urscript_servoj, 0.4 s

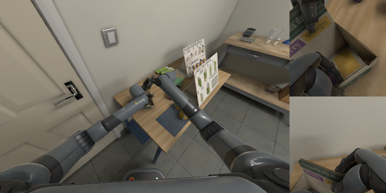R joints 35 24 -29 88 49 -60 37, 656 -26 129, -15 55 -82, 98 19 -5, 4, tips 19 40 122, 25 61 124, 6 60 123, -14 59 121. L joints 35 16 -48 87 19 -86 60, 563 8 28, -28 -4 -96, -96 -7 28, 2, tips 16 -34 123, 25 -59 123, 6 -45 63, -14 -43 57. Torso joints 686. Base. Camera 127 -3 639, 66 -3 -75, -4 -100 0
servoj([0.6057, 0.4147, -0.5002, 1.5377, 0.8581, -1.0486, 0.6529]) # right
rq_move(244) # right
set_thumb([0.019, 0.040, 0.122]) # right
set_index([0.025, 0.061, 0.124]) # right
set_middle([0.006, 0.060, 0.123]) # right
set_ring([-0.014, 0.059, 0.121]) # right
servoj([0.6024, 0.2724, -0.8376, 1.5248, 0.3318, -1.4953, 1.0412]) # left
rq_move(250) # left
set_thumb([0.016, -0.034, 0.123]) # left
set_index([0.025, -0.059, 0.123]) # left
set_middle([0.006, -0.045, 0.063]) # left
set_ring([-0.014, -0.043, 0.057]) # left
set_torso([0.686])
set_base([0.000, 0.000, 0.0000])

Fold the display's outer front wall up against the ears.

servoj([0.6253, 0.4492, -0.4669, 1.5597, 0.9007, -1.0955, 0.6424]) # right
rq_move(170) # right
set_thumb([0.017, 0.023, 0.123]) # right
set_index([0.026, 0.073, 0.125]) # right
set_middle([0.006, 0.072, 0.125]) # right
set_ring([-0.015, 0.071, 0.121]) # right
servoj([0.6009, 0.2698, -0.8433, 1.5120, 0.3367, -1.4902, 1.0367]) # left
rq_move(255) # left
set_thumb([0.018, -0.050, 0.118]) # left
set_index([0.024, -0.045, 0.118]) # left
set_ring([-0.013, -0.043, 0.057]) # left
set_base([0.000, 0.000, -0.0003])
